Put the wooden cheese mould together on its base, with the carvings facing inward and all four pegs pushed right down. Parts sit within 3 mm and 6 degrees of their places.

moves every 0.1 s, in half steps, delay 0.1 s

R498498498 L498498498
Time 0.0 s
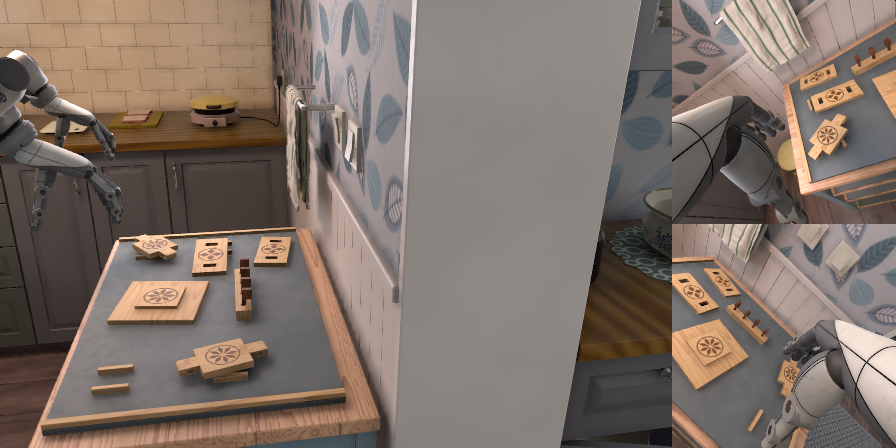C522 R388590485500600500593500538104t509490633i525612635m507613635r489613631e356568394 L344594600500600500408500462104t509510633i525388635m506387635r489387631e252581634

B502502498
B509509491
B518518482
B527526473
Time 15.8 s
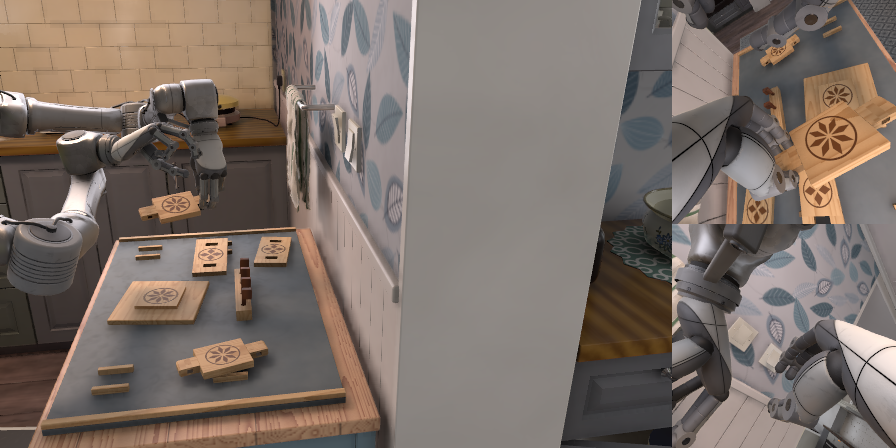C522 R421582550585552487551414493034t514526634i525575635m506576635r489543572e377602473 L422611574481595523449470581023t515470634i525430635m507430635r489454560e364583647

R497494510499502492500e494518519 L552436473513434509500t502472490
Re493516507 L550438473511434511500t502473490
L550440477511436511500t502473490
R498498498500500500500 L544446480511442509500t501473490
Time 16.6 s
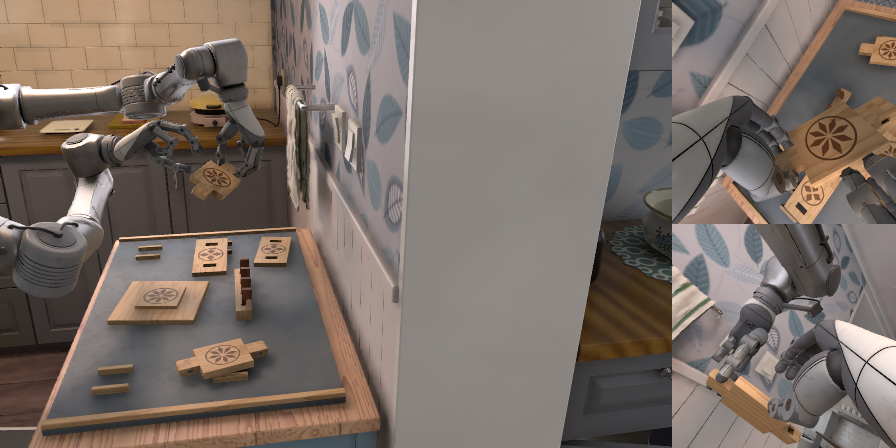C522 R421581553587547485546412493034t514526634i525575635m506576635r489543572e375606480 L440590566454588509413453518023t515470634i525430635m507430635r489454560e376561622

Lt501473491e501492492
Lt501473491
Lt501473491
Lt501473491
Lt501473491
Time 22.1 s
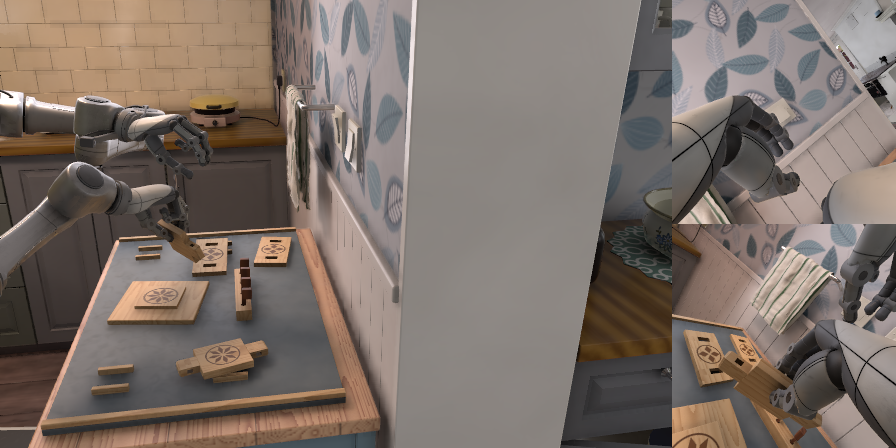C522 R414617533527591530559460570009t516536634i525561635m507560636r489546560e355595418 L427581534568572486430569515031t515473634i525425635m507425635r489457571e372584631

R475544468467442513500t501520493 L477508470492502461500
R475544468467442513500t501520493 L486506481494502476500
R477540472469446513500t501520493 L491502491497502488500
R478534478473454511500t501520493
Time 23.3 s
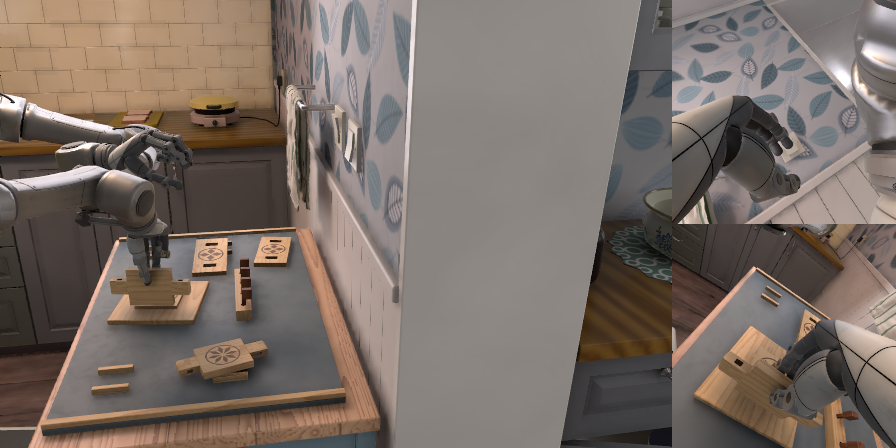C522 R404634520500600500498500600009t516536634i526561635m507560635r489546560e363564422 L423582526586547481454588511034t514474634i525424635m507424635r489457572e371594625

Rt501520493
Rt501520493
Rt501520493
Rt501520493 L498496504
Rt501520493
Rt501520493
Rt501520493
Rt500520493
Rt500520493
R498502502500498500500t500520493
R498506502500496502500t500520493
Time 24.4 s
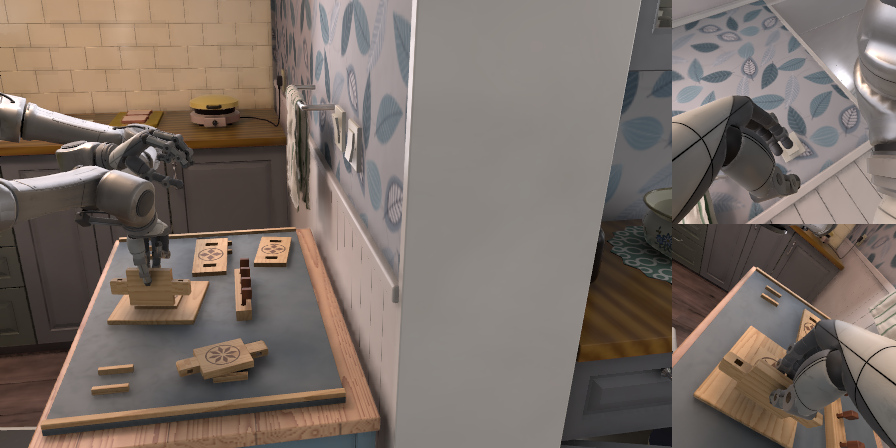C522 R404634520500600500498500600009t516536634i526561635m507560635r489546560e363564422 L423582526586547481454588511034t514474634i525424635m507424635r489457572e371594626

R498510502502496502500t500520493
R498512502502496500500t500520493
R498514504502496500500t500520493
R498512504t500520493
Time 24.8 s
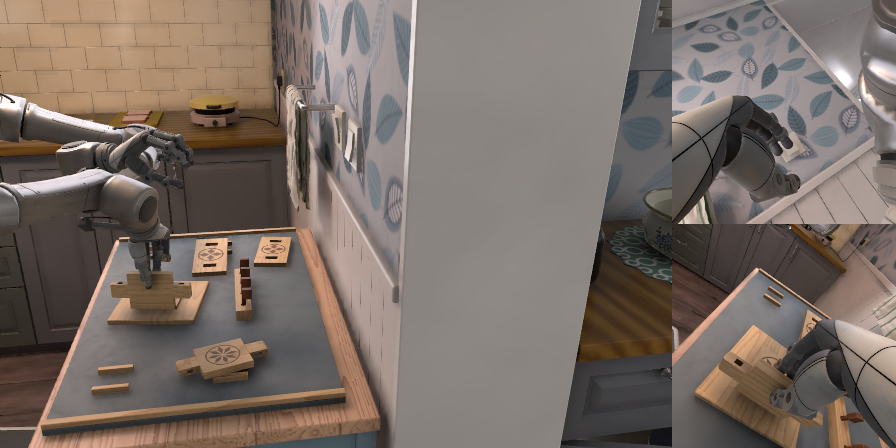C522 R404636520499600501496499600009t516536634i526561635m507560635r489546560e364566422 L423582526586547481454588511034t514474634i525424635m507424635r489457572e371594626

R498508504t500520493
R498504502t500520493
Rt500520493
Rt500520493
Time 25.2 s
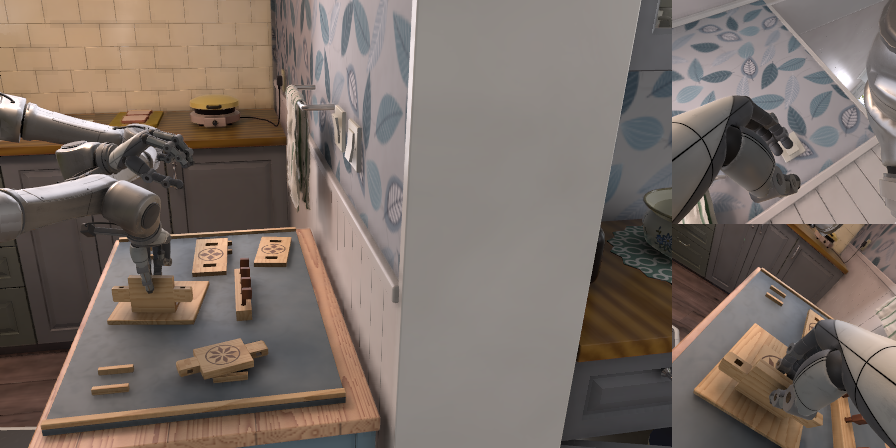C522 R404639521499600502495498600009t516536634i526561635m507560635r489546560e364568423 L423582526586547481454588511034t514474634i525424635m507424635r489457572e371594626

Rt500520493i499493497
Rt500520493
Rt500520493
Rt500520493
Rt500515495i499495498m499490495
Rt500505499i499498500m500497499
Rt500499500i500501500m500501500
hold
R498500502i500501500
Rt500500499i500501500m500501500
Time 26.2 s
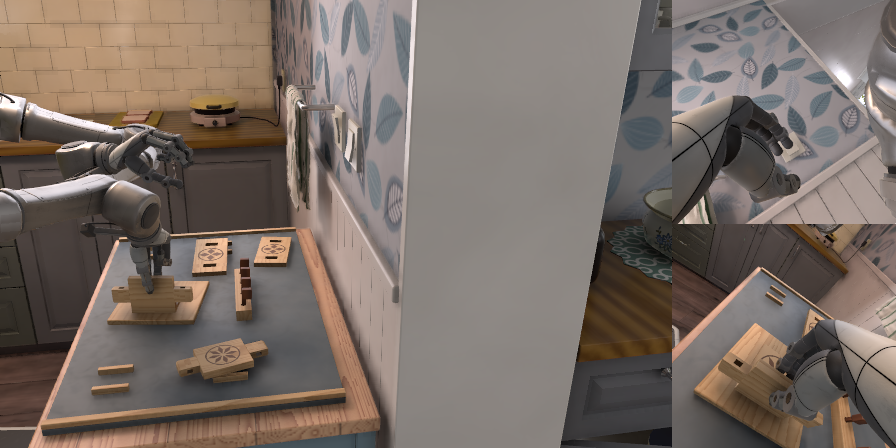C522 R404639521499600502495498600013t516533634i526563635m507562636r489546560e364568423 L423582526586547481454588511034t514474634i525424635m507424635r489457572e371594626

Rt500498500i500503500m500503500
Rt499495500i500505500m500507500r500499503
Rt499497500i500505500m500507499r500498506
Rt500499500r500497507
Rt500502500m499501500r500499506
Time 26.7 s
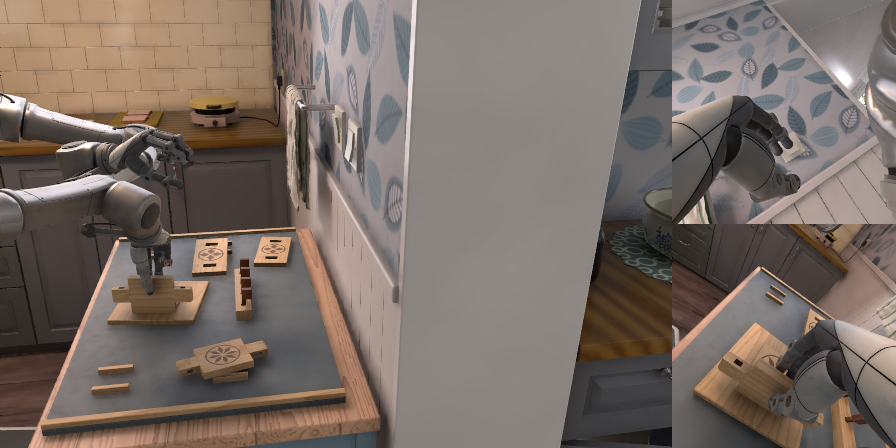C522 R404639521499600502495498600022t515530634i526567635m507568635r489545563e364568423 L423582526586547481454588511034t514474634i525424635m507424635r489457572e371594626

Rr500500505
R496494500t500499500i500503500m500502500r500500503
R496486500m500503500
R498472502m500502500r500500501
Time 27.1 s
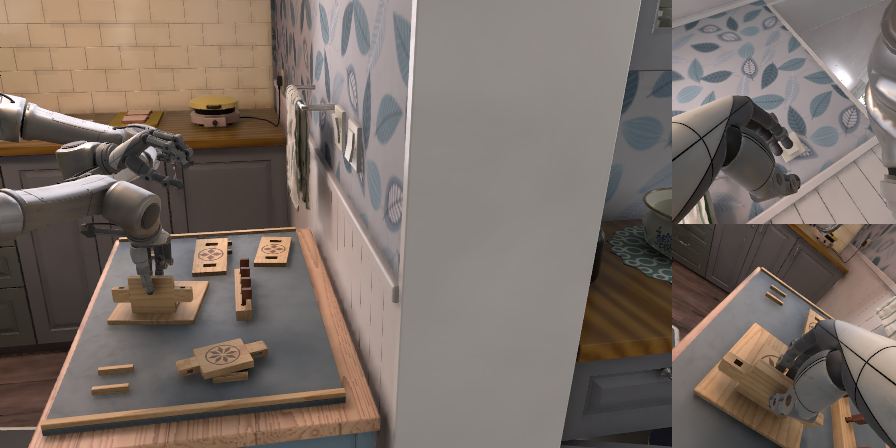C522 R404639521499600502495498600022t515531634i526569635m507570635r489544570e364568423 L423582526586547481454588511034t514474634i525424635m507424635r489457572e371594626

R500456502500506500500t499496500i500504500m500504500
R500442498500516500500t499493500i500507500m500507500
R503442490500530500500t499491500i500510500m500509500
R508452479500544500500t499493500m500507500
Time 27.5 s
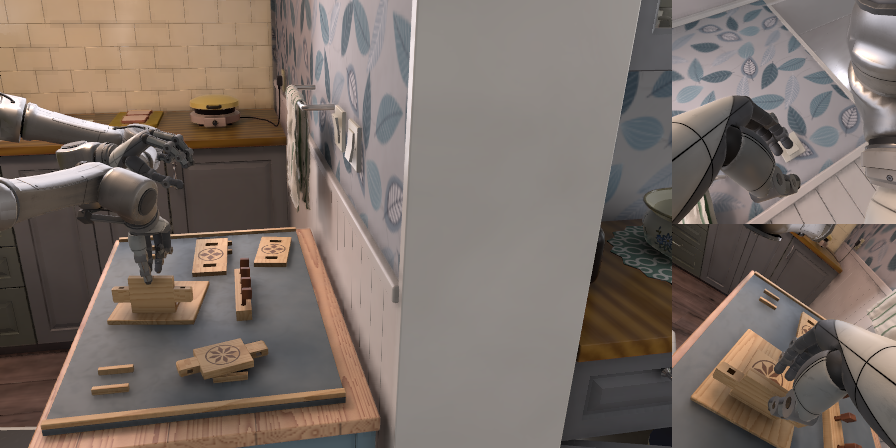C522 R404631521499600502500498600033t515526634i526575635m507575635r489544571e363563421 L423582526586547481454588511034t514474634i525424635m507424635r489457572e371594626

R517470466500556500500
R524484456500564500500
R526496451500566500500t500499500
R527498449500568500500
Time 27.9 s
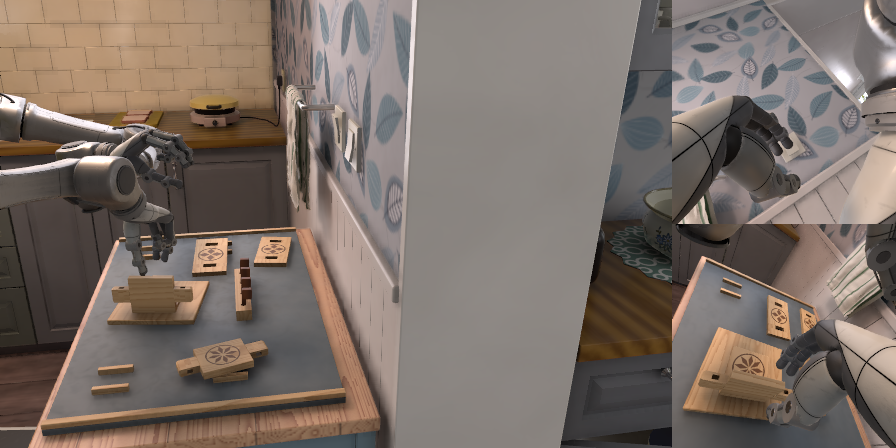C522 R408624514500600502537499593047t513520634i526582635m507582635r489544571e356559414 L423582526586547481454588511034t514474634i525424635m507424635r489457572e371594626

R527498449498568500500
R527498449498568498500
R527500449500568498500
R527500447500568500500e493516493
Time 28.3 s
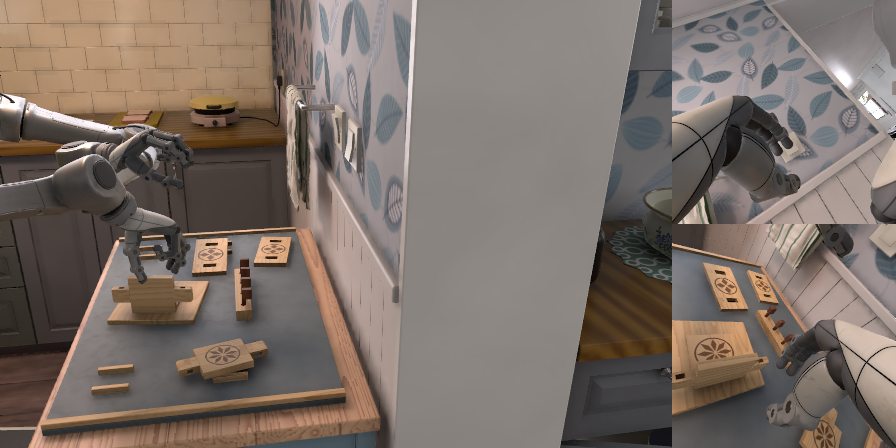C522 R414624503500600501576499565047t513519634i526582635m507582635r489544571e351562409 L423582526586547481454588511034t514474634i525424635m507424635r489457572e371594626

R529500447498568500500e504510504
R529498449498568500500e509510509
R527498449498568500500e515512513
R527502447498568500500e517510514
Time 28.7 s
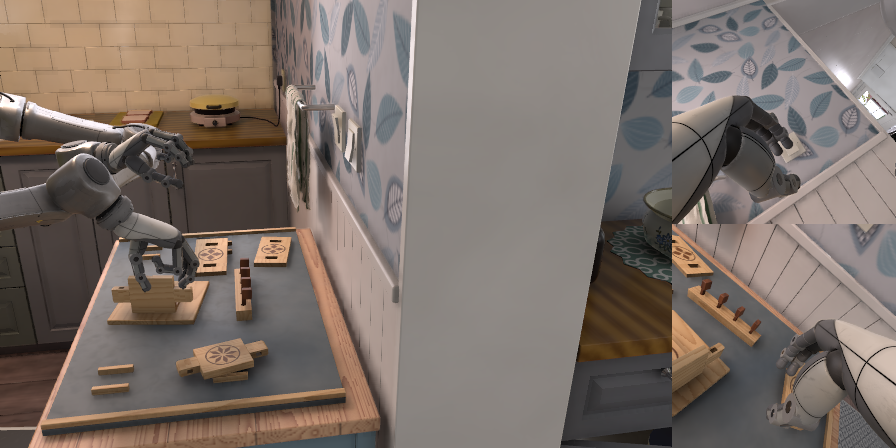C522 R421623492501600501598499522047t513519634i526582635m507582635r489544571e350564408 L423581526586547481454588511034t514474634i525424635m507424635r489457572e371594626

R529496447498568500500
R527504449498568502500
R529500449498568502500
R528504451498568502500
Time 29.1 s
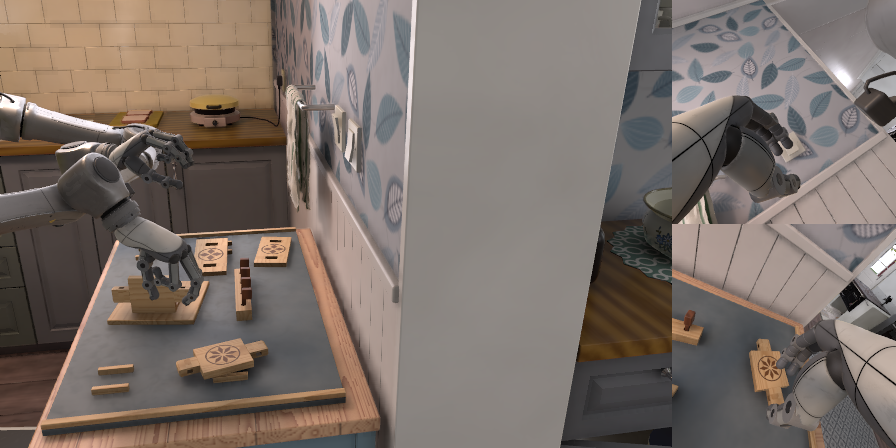C522 R427624480501600501597500474047t513519634i526582635m507582635r489544571e353566411 L423582526586547481454588511034t514474634i525424635m507424635r489457572e371594626

R522518458498568500500
R517534468498566500500e538528541
R510558479498562502500e538536545
R505572489498558502500
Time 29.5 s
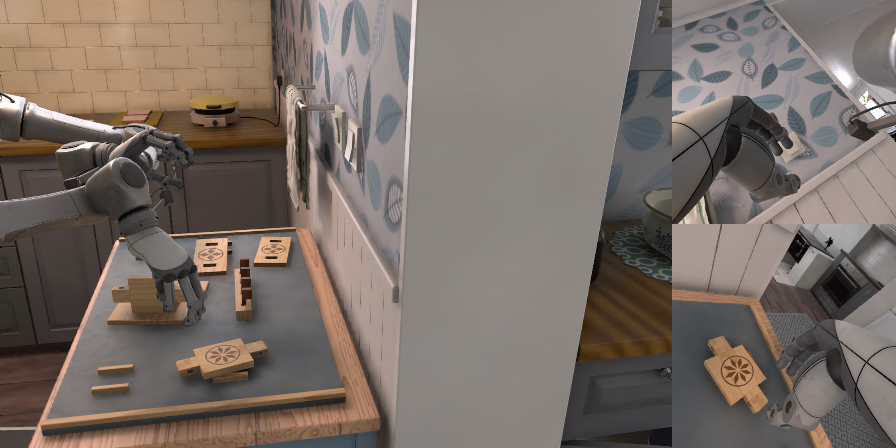C522 R432628471501600501573500432047t513519634i526582635m507582635r489544571e359570417 L423582526586547481454588511034t514474634i525424635m507424635r489457572e371594626

R500570498498546502500
R496554502498532502500
R496530502498518500500
R496514502498508500500
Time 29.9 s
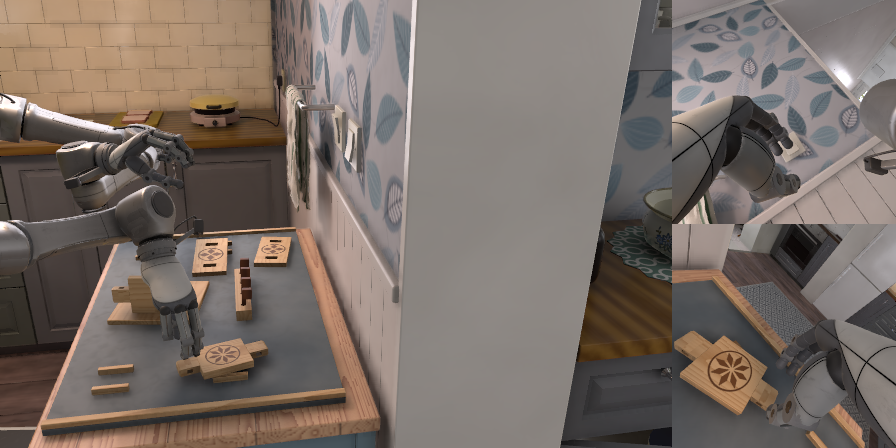C522 R434641470500600501547501412047t513519634i526582635m507582635r489544571e364579424 L423582526586547481454588511034t514474634i525424635m507424635r489457572e371594626

hold
hold
hold
hold
hold
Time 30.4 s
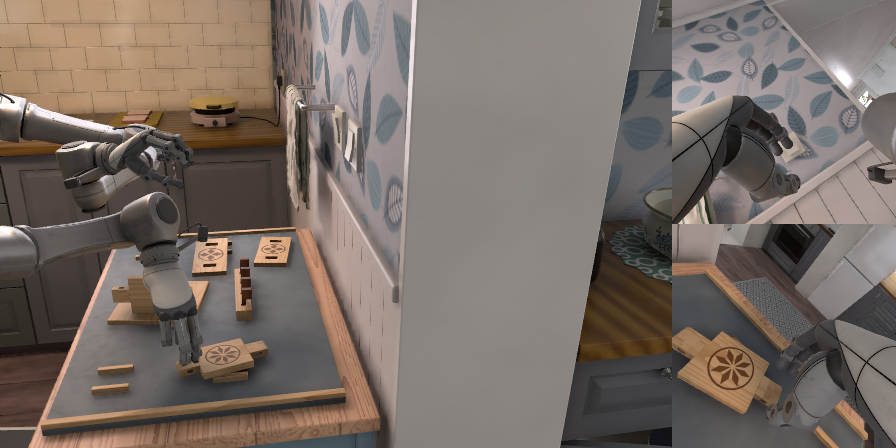C522 R433643470500600500544500410047t513519634i526582635m507582635r489544571e365580425 L423582526586547481454588511034t514474634i525424635m507424635r489457572e371594626

hold
R498496502
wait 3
R498506502
R498514502t500502500i500499500m500499500
R498524500t501505500i500495500m500495500
R498530500t501505500
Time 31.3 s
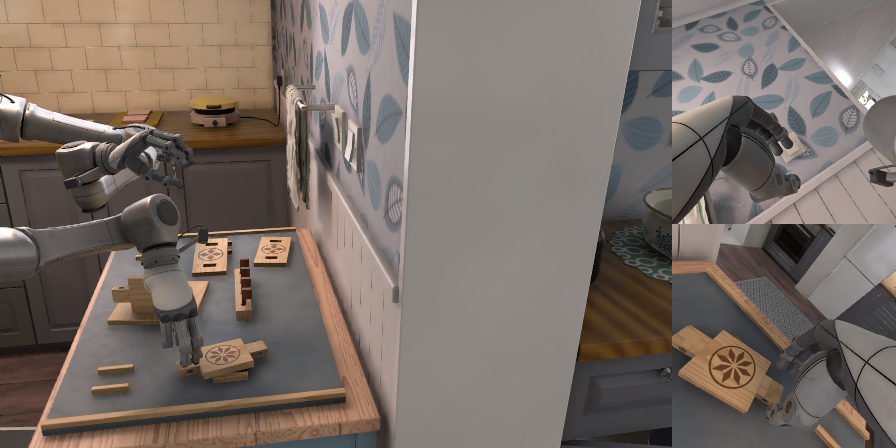C522 R433645470500600500544500410047t513519634i526582635m507582635r489544571e365581426 L423582526586547481454588511034t514474634i525424635m507424635r489457572e371594626

R498530500t501505500i500495500m500495500
R496524502t501504500i500496500m500495500
R496514502t501504500i500496500m500495500
R498504502t501504500i500496500m500495500
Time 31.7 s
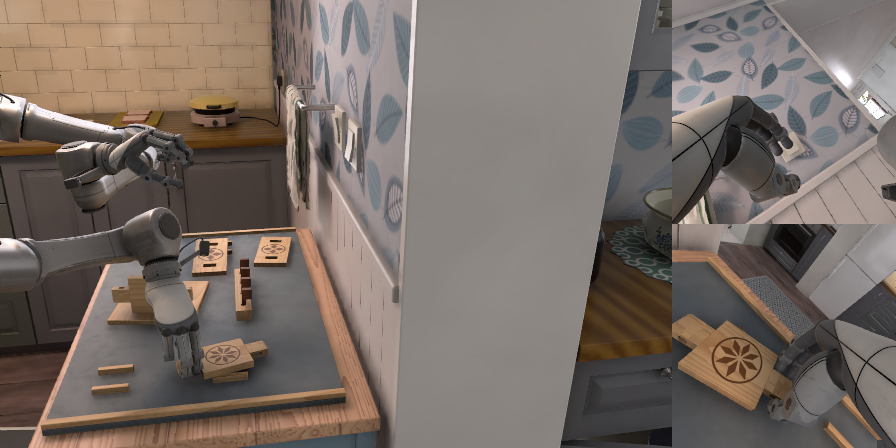C522 R433651470500600500544500410034t514526634i526576635m507575635r489544571e365585426 L423582526586547481454588511034t514474634i525424635m507424635r489457572e371594626

Rt501504500i500496500m500495500
R498498502t500499500i500496500m500498500
Rt500505499i499498500m500498499
Rt502517495i499494498m500493497r500500498
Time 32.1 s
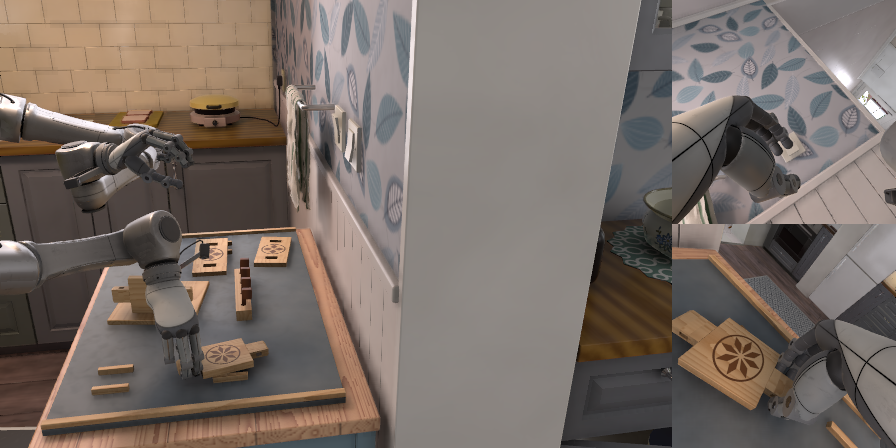C522 R433652470500600500544500410028t515527635i526572635m507571636r489544571e365585426 L423582526586547481454588511034t514474634i525424635m507424635r489457572e371594626

R498494500t503528491i498489496m499489495r500500497
R498488502t503530490i498487496m499487495r500500497
R499472506502496500500t503529490i498487496m499486495r500500497e504480500
R499454514504492502500t502528490r500500497
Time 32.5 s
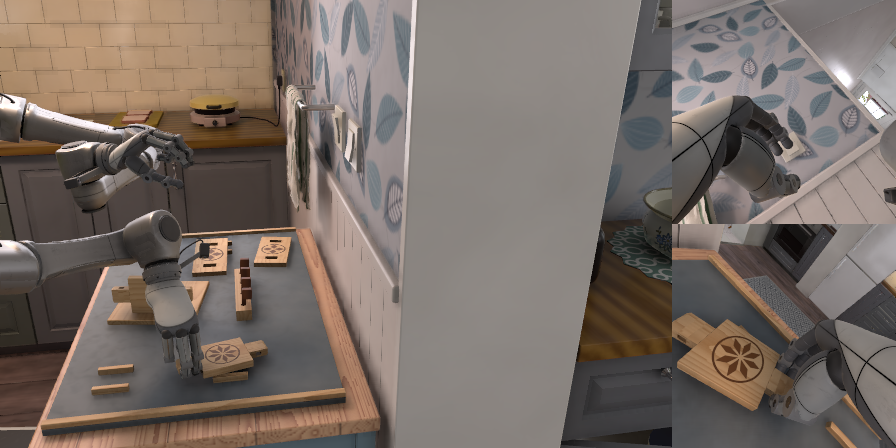C522 R434651470500600500544500410024t515531634i525571635m506571635r489544569e365585426 L423582526586547481454588511034t514474634i525424635m507424635r489457572e371594626

R501432528509482505500t502528490r500500497 L496498502
R502416540511472511500t502527490i498486496m500486494r500501497
R503404552515464513500t502527490r500501497
R504400560517458514500t502527490r500501497
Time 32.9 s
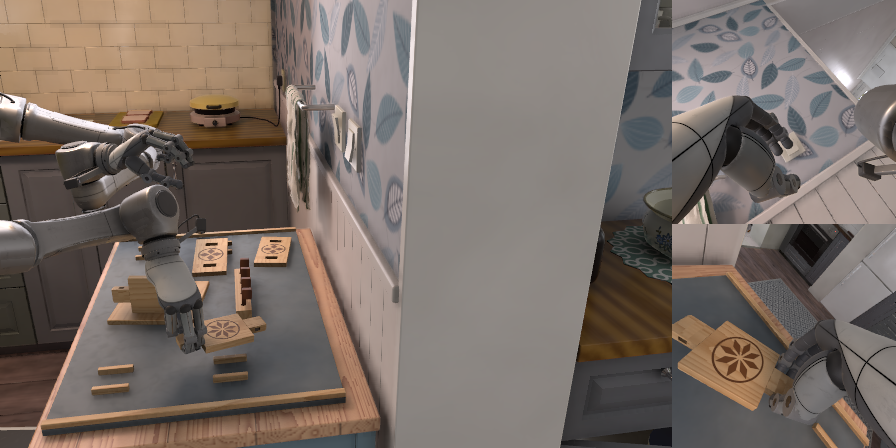C522 R434639475495600505554507416024t515531634i525571635m507571635r489544565e365577425 L423582526586547481454588511034t514474634i525424635m507424635r489457572e371594626

R506400564520456516500t502527490r500501497e513446513
R506400564518456516500t502527490e516444521 Le500500500
R506398566516456519500t502527490r500501499
R506398568514456521500t502527490r500501499
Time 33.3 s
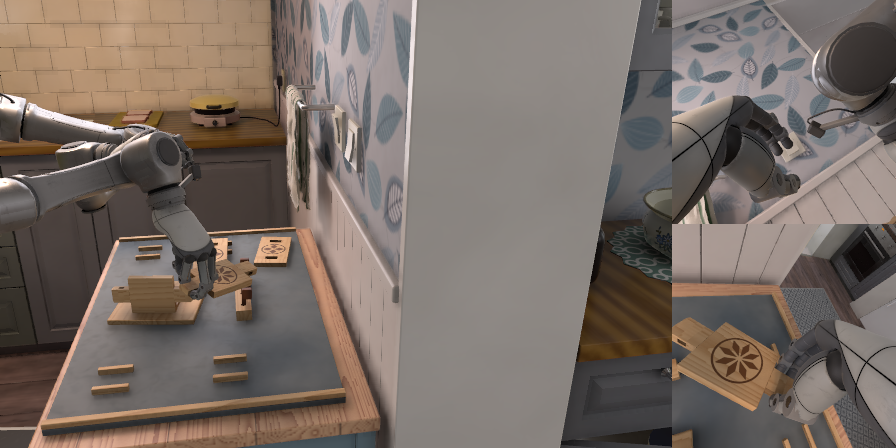C522 R435619488481597514575523438024t515531634i525571635m507571635r489546561e367566427 L423582526586547481454588511034t514474634i525424635m507424635r489457572e371594626

R506402566512456521500t501527490
R506408564512458519500t501527490
R503422554510464517500t501527490
R502436542507472513500t501527490
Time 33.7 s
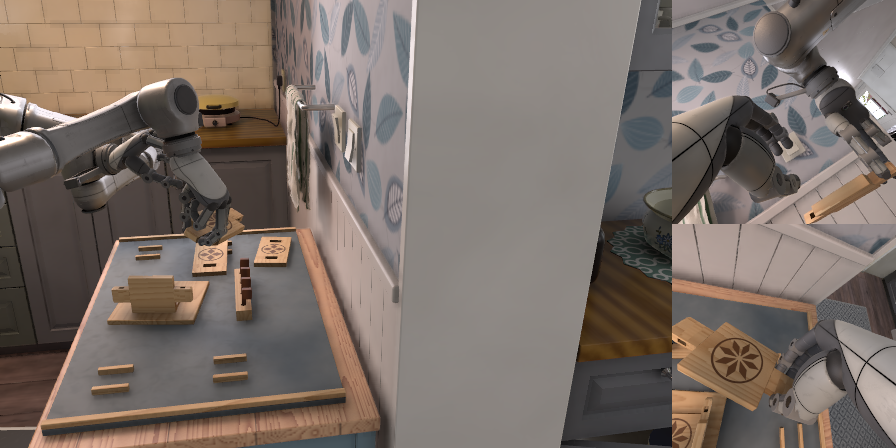C522 R436599501462592513585540466024t515531634i525571635m507571635r489546560e373557437 L423582526586547481454588511034t514474634i525424635m507424635r489457572e371594626

R500458526505482508500t501527490
R500476516t501527490
R499492506502498502500t501527490
R498496502t501527490
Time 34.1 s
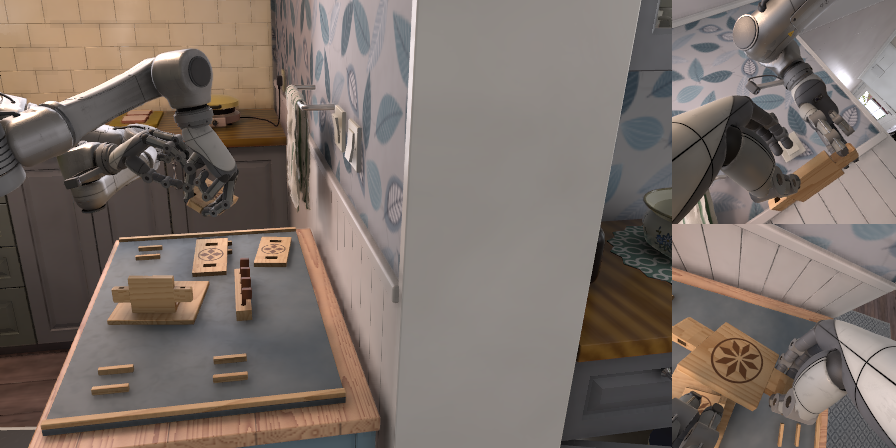C522 R436590507454588510586547480024t515531634i525571635m507571635r489546560e375552443 L423582527586547481454588511034t514474634i525424635m507424635r489457572e371594626

R498498500500500500500t501527490
Rt501527490
Rt501527490
Rt500527490
Rt500527490 L500500500498498500500
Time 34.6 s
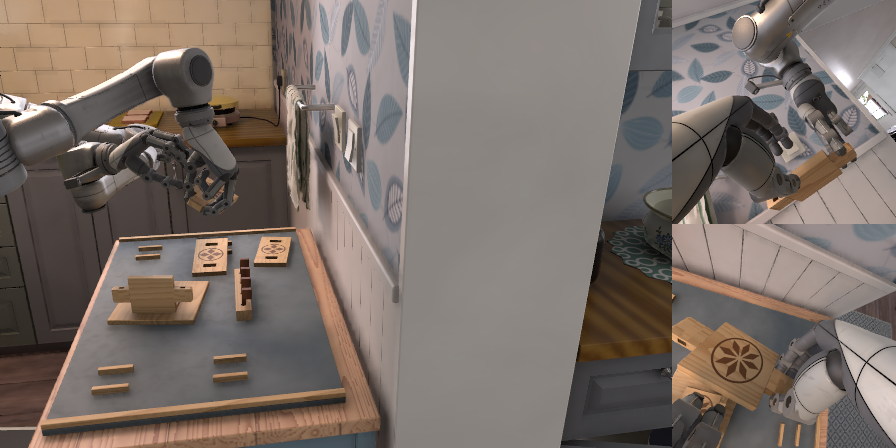C522 R436589507454588510586547481024t515531634i525571635m507571635r489546560e376552444 L423582526586547481454588511034t514474634i525424635m507424635r489457572e371594626

Rt500527490 L506504499496496502500
Rt500527490 L514510497494496503500
Rt500527490 L526516496494496505500
Rt500527490 L531520493494496505500t501495500i500502500m500503500e501508490
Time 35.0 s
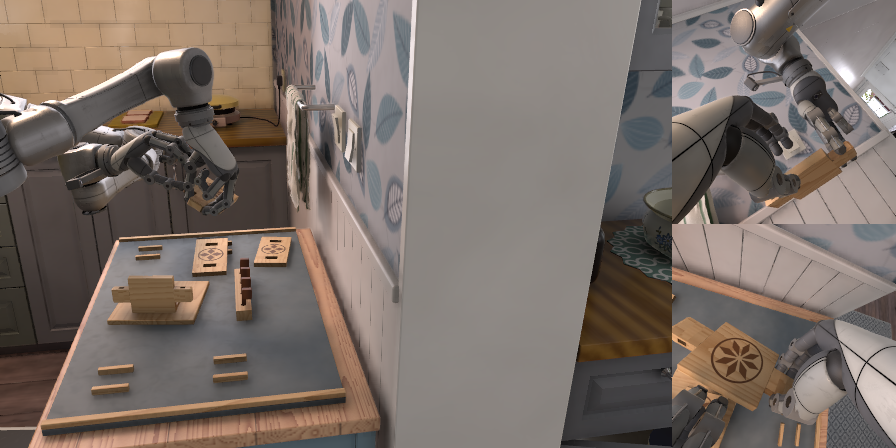C522 R436589507454588510586547481024t515531634i525571635m507571635r489546560e376552444 L424583526586548482453588508034t514474634i525424635m507424635r489457572e371596624

Rt500527490 L534520495t501494500i500504500m500504500
Rt500527490i499486495 L528516495496498500500t501494500m500504500
Rt500527490 L518510496498500500500t501495500i500504500m500504500
Rt500527491 L508506499t501496500i500504500m500504500
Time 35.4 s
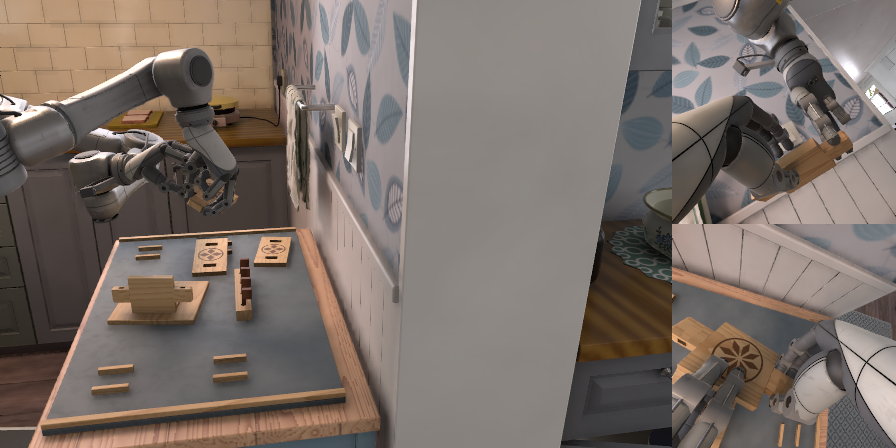C522 R436590507454588510586547481024t515531634i525571635m507571635r489546560e376552444 L432587525585549482451587504025t515469634i525428635m507428635r489457572e371597622

Rt500527490i498487496 L502502500t501496500i500504500m500504500
Rt500527490 Lt501496500i500504500m500504500
Rt500527490 Lt501496500i500504500m500504500
Rt500527490 Lt501495500i500504500m500504500
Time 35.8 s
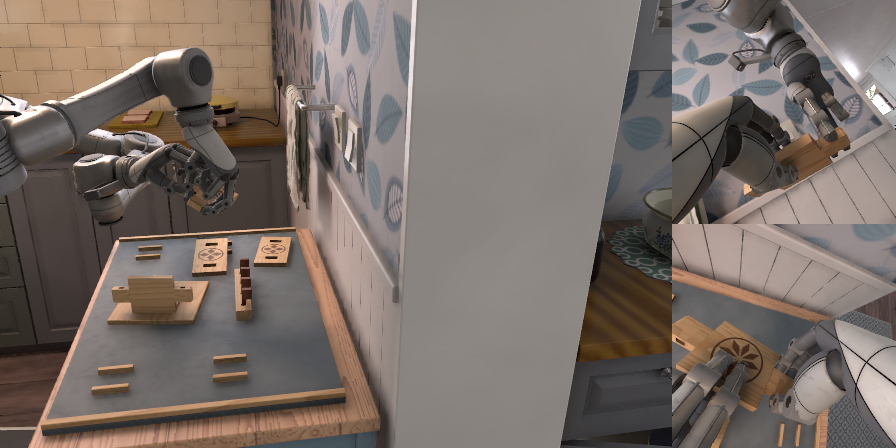C522 R436589507454588510586547481024t515531634i526570635m507571635r489546560e375552444 L433588524585549482451587504015t516464634i525433635m507433635r489457572e371598622

Rt500527490 Lt500500499i500504500m500500501
Rt499527491 Lt500498499i500501500m500501500
Rt499527491 L498498502t501490497i499502499m500504498r500500499
Rt499527491 Lt502482495i499506498m500508497r500500497
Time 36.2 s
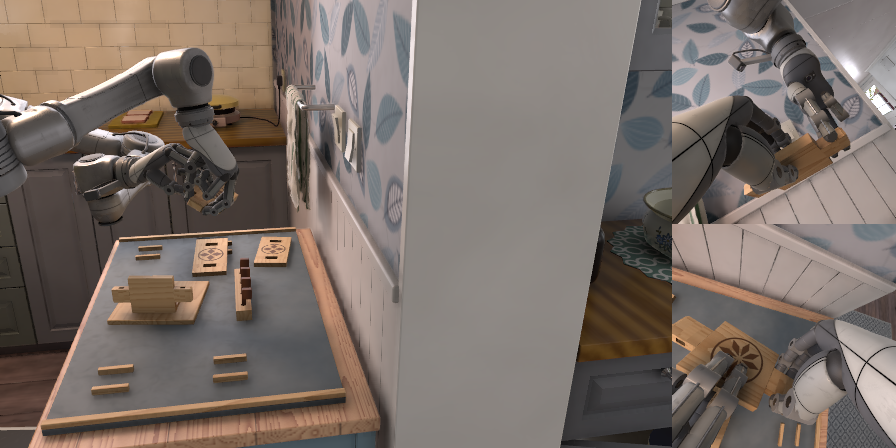C522 R436589507454588510586547481024t515531634i526570635m507571635r489546560e375552444 L433588524585549482451587504012t516463634i526436635m507435636r489457572e371598622

Rt499527490 Lt502478493i499509497m499510496
Rt499527490 Lt502480493r500500497
Rt499514496i499493498m499493497 Lt502480493i498509497r500500497
R496500500t500500501i500499500m500499500 L498500500t502480493r500500497
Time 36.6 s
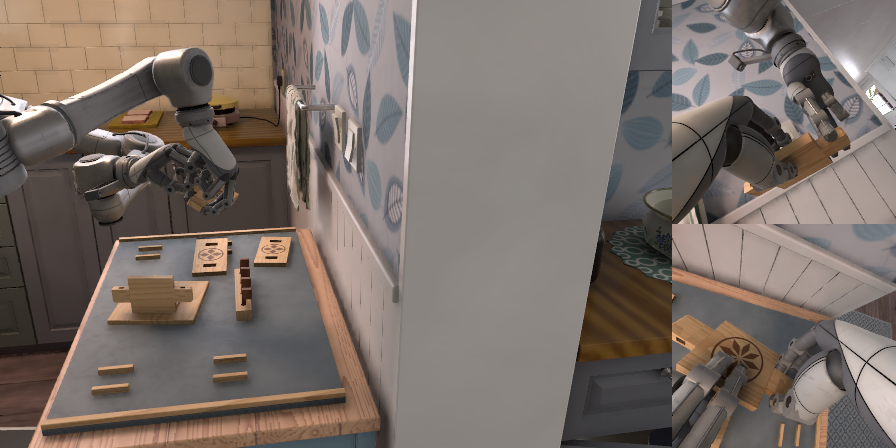C522 R436589507454588510586547481024t515531634i526571635m507571635r489546560e376552444 L433588524585549482451587504009t517461634i526436635m506435636r489457568e371598622

R496502500t500499500i500501500m500501500 Lt502480493r500500497
Lt502480493r500499497
Rt500500499i500501500m500501500 L498498502t502480493r500499497
R496498502i500501500 Lt502480492m500510495r500499497
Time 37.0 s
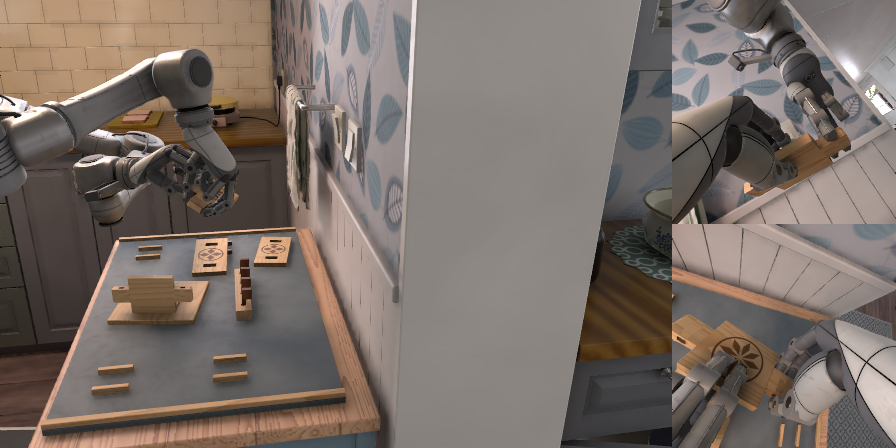C522 R436590507454588510586547481028t515529634i526572635m507573635r489546560e375553444 L433589524585549481451587504009t517461634i525436635m506435636r489456564e371598622

R498494502t500497500i500503500m500503500 Lt502480492
R502488502t499492500i500507500m500508500r500498504 Lt501480493r500499498
R508478499t498490500i500509500m500510500r500499506 L496498502500500502500t501480493r500498499
R512466497t499493500m500506500r500499506 L496498500501500506500t501480493
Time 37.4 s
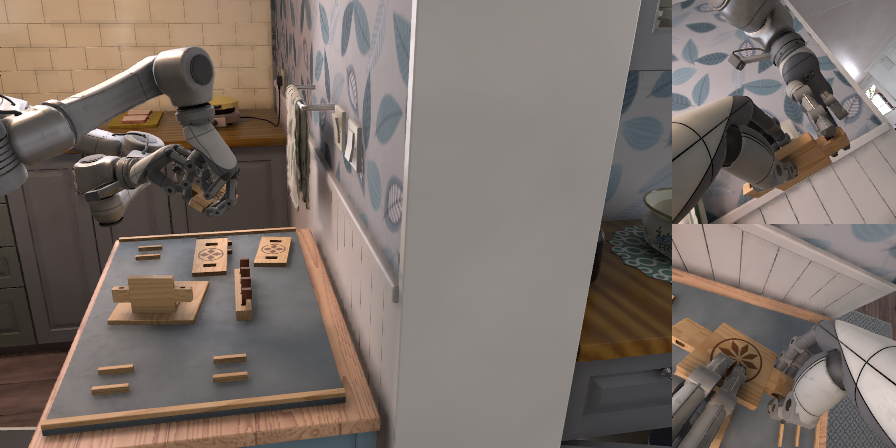C522 R437589507454588511586547481039t514523634i526578635m507579635r489545562e376552444 L433589524585549482451587504009t517461634i525436635m507436635r489455561e371598622

R514462497r500499506 L498494502503500514500t501480493
R514464499r500499505 L500488500507500528500t501480493e512468495
R510472499 L504486500510500543500t501480493e517452490
R502484500t500501500 L504486500511500555500t501480493e520440482
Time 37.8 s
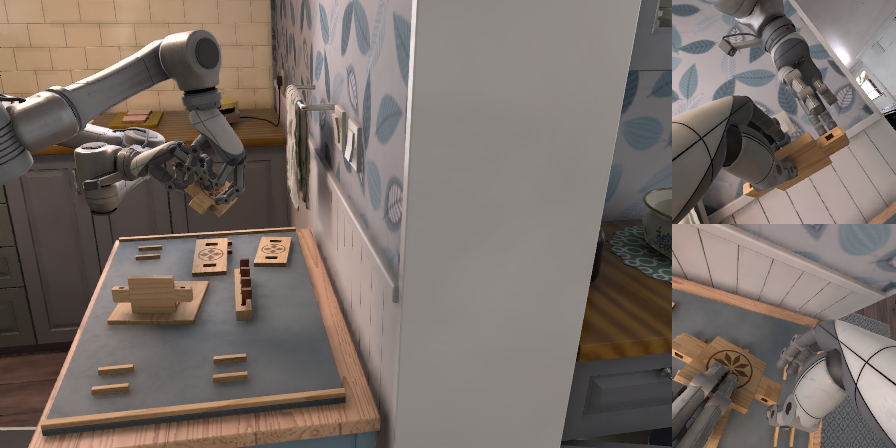C522 R440582506454588511586547481048t513518634i526583635m507583635r489544570e376549447 L433588524577562483439579507009t517461634i525436635m507436635r489453560e372595621

R498494500r500499501 L504488500514500563500t501480493m499509496
L504488500516500565500t501480493
L504492498516500565500t501480493
L504494500514500565500t501480493
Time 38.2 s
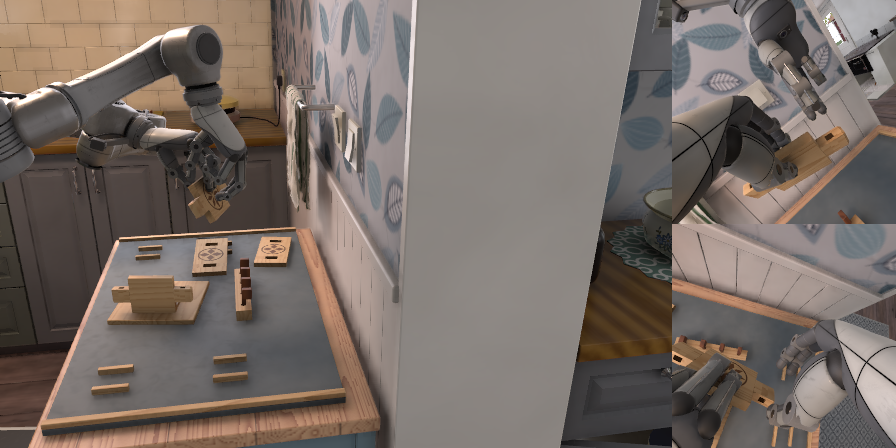C522 R440581506454588511586547481047t513519634i526583635m507583635r489543571e376548448 L434588524543590491411543513009t517461634i525436635m506436635r489453560e376583617

L498504504514508559500t501480493
L489516509512520547500t501480493e503472494
L476536520511534531500t501480493e496500524
L463552532505550516500t501481493e487528557
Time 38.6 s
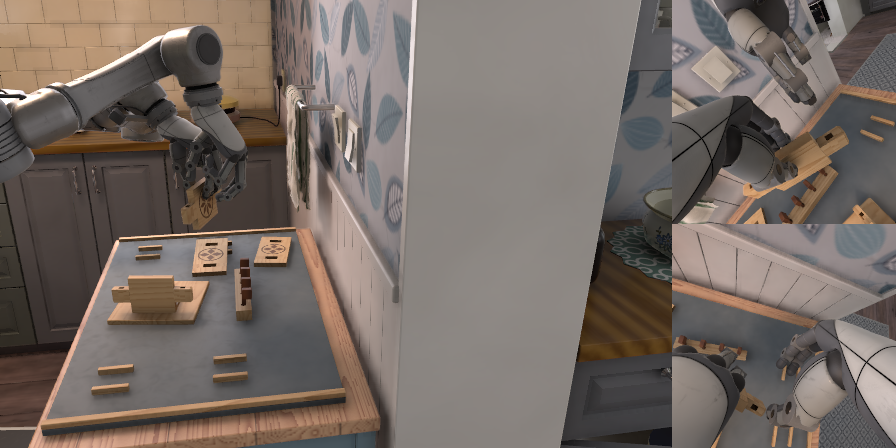C522 R441581506454588511586547481047t513519634i526583635m507583635r489543571e376548448 L432591525505600499403505524009t517461634i525436635m506436635r489453560e378574611

R497500506t499496500i499503500m500504500 L453568539503560506500t501481493
R497504508500498498500t499493500i499507500m500507500 L450574541500566502500t500481493
R497518514497496492500t498490500i500510500m500510500 L447576539500568502500t500481493
R498536524497494486500t498490500i500510500m500510500 L447576539498568500500t500481493
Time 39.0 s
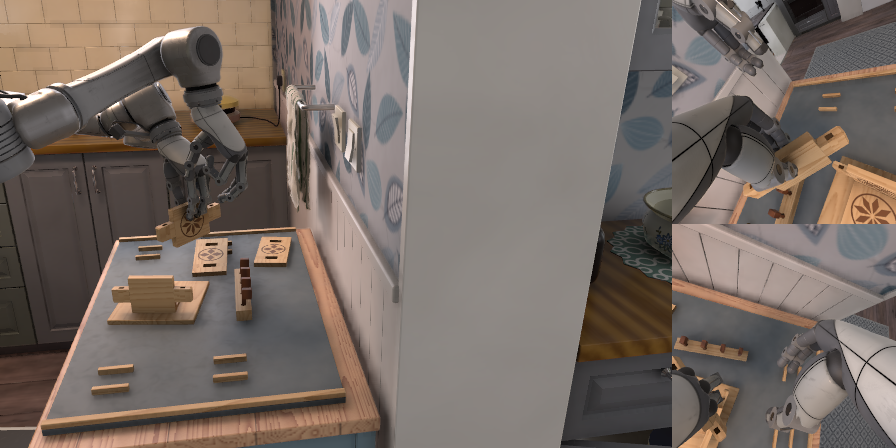C522 R441582507455589510587546482058t513514634i525588635m507588635r489543571e377548448 L422605533500600501422500563009t517461634i525436635m506436635r489453560e374581625

R498560538496492478500t498489500i500510500m500510500e504530498 L447576539498568500500t500481493i499510496
R499580550495488472500t498489500i500510500m500510500 L447578539498568502500t500481493
R499592558497486468500t498490500i500510500m500510500 L447576539500566502500t500481493
R500596562497486468500 L451570535500562500500t500480493
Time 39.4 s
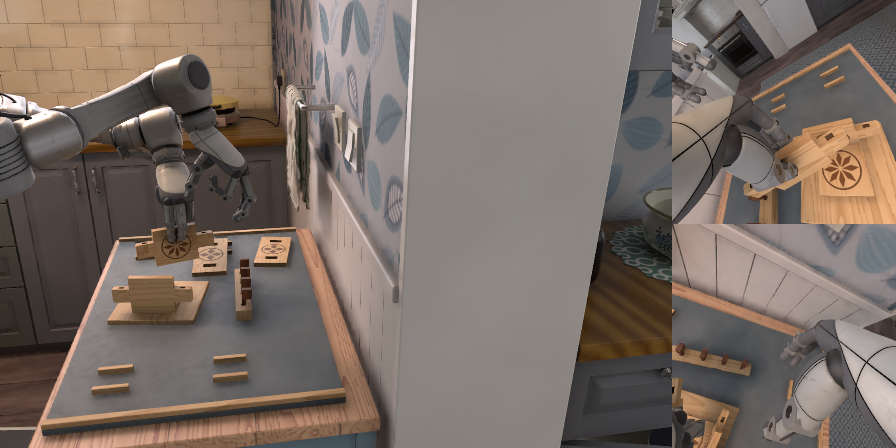C522 R441596515470595504594531487086t510500634i526602636m507602635r489543571e377554447 L412621540500600500461500592009t517461634i526436635m506436635r489453560e367591640

R500596560497486468500 L459558530500552500500t500480493
R499590556499486468500 L468544523500540502500t500480493
R498578546499488472500 L479528514500526502500t500480493
R497560534500492480500 L486516505500514502500t500480493
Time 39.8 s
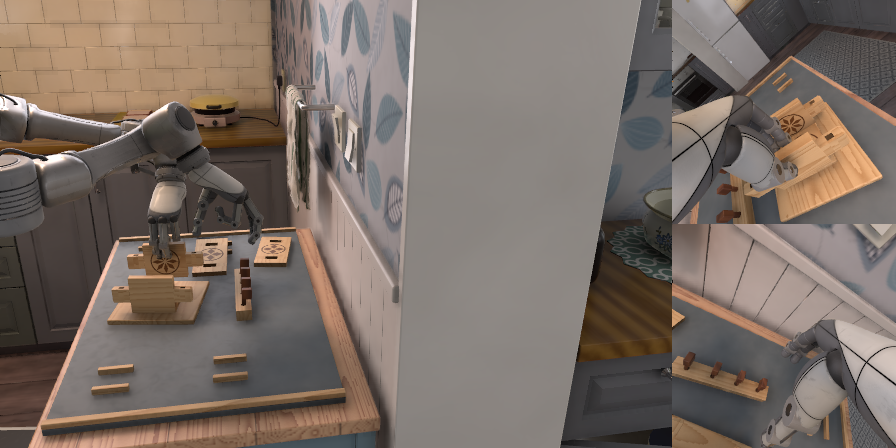C522 R443615527491600500600509496095t510496634i526607636m507606635r489543571e378567449 L404633546500600500494500600009t517461635i526436635m506436635r489453560e362595646

R498538522501494486500 L494506503t500480493
R497518512 Lt500480493
R496506504 Lt500480493
R498500500500500498500 Lt500480493
